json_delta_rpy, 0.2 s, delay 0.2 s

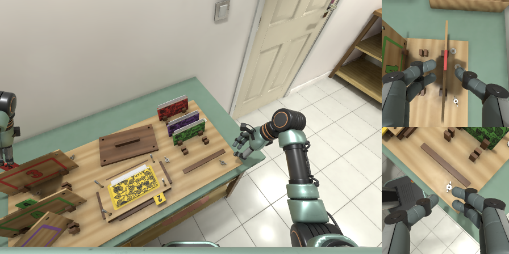R 482 -181 990, 8 45 -89, 96 -27 -4, 20, tips 0 -19 145, 12 18 146, -12 18 146. L 418 630 1062, -24 44 -87, 87 49 0, 28, tips 0 23 146, 12 -22 147, -12 -22 147. Base. Head 0 54. Camera 126 1 1641, 58 0 -81, 0 -100 0

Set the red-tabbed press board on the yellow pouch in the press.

{"left": {"position": {"x": 0.2, "y": -0.5, "z": -27.7}, "grip": 0.06, "thumb": {"thumb_x": 0.0, "thumb_y": -10.9, "thumb_z": -5.0}, "index": {"index_x": 0.0, "index_y": 7.6, "index_z": -3.0}, "middle": {"middle_x": 0.0, "middle_y": 7.6, "middle_z": -3.0}}}
